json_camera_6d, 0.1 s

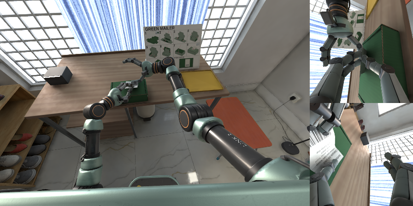R -149 -184 675, -95 5 30, -21 -81 -55, 111, tips 0 -65 145, 12 62 147, -12 62 147. L -137 -86 641, 49 -52 70, 8 83 55, 0, tips 0 7 144, 12 -6 146, -12 -6 146. Base. Head -2 52. Camera 1336, 0 -61 -79
{"right": {"position": [-0.149, -0.184, 0.675], "rotation": [-0.216, 0.590, -0.778, -0.215, -0.806, -0.552], "gripper": 0.111, "thumb": [0.000, -0.065, 0.145], "index": [0.012, 0.062, 0.147], "middle": [-0.012, 0.062, 0.147]}, "left": {"position": [-0.137, -0.086, 0.641], "rotation": [0.870, 0.211, -0.446, 0.082, 0.829, 0.553], "gripper": 0.000, "thumb": [0.000, 0.007, 0.144], "index": [0.012, -0.006, 0.146], "middle": [-0.012, -0.006, 0.146]}, "base": [0.000, 0.000, 0.000], "head": [-0.035, 0.907]}

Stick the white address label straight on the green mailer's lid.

{"right": {"position": [-0.148, -0.176, 0.686], "rotation": [-0.219, 0.590, -0.777, -0.222, -0.806, -0.549], "gripper": 0.123, "thumb": [0.000, -0.077, 0.142], "index": [0.012, 0.063, 0.147], "middle": [-0.012, 0.063, 0.147]}, "left": {"position": [-0.137, -0.086, 0.641], "rotation": [0.870, 0.212, -0.446, 0.082, 0.829, 0.554], "gripper": 0.000, "thumb": [0.000, 0.000, 0.141], "index": [0.012, 0.003, 0.142], "middle": [-0.012, 0.000, 0.144]}, "base": [0.000, 0.000, 0.000], "head": [-0.035, 0.909]}
